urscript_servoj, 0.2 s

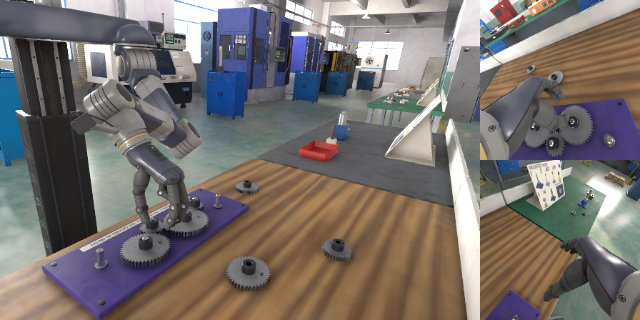R joints 52 95 -60 98 61 -115 109, 516 -302 301, 27 20 -94, 34 -93 -10, 96, tips 15 -12 123, 21 106 124, 4 106 125, -13 107 122, -28 104 102. L joints -5 54 -52 82 4 -101 84, 557 -31 94, 12 -16 -98, -87 -49 -2, 34, tips 14 -23 124, 23 -71 125, 6 -72 125, -10 -42 57, -22 -42 52. Torso joints 574. Base. Camera 973 -281 379, -63 71 -33, 74 67 5
servoj([0.9078, 1.6651, -1.0457, 1.7121, 1.0582, -2.0088, 1.8965]) # right
rq_move(0) # right
set_thumb([0.015, -0.012, 0.123]) # right
set_index([0.021, 0.106, 0.124]) # right
set_middle([0.004, 0.106, 0.125]) # right
set_ring([-0.013, 0.107, 0.122]) # right
set_little([-0.028, 0.104, 0.102]) # right
servoj([-0.0836, 0.9339, -0.8994, 1.4268, 0.0694, -1.7637, 1.4624]) # left
rq_move(166) # left
set_thumb([0.014, -0.023, 0.124]) # left
set_index([0.023, -0.071, 0.125]) # left
set_middle([0.006, -0.072, 0.125]) # left
set_ring([-0.010, -0.042, 0.057]) # left
set_little([-0.022, -0.042, 0.052]) # left
set_torso([0.574])
set_base([0.000, 0.000, 0.0000])

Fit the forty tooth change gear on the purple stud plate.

servoj([-0.0573, 0.9704, -0.8508, 1.3309, 0.0711, -1.7017, 1.4516]) # left
rq_move(129) # left
set_thumb([0.015, -0.016, 0.124]) # left
set_index([0.024, -0.078, 0.125]) # left
set_middle([0.006, -0.079, 0.125]) # left
set_ring([-0.010, -0.041, 0.061]) # left
set_little([-0.021, -0.040, 0.058]) # left
set_base([0.000, 0.000, 0.0004])
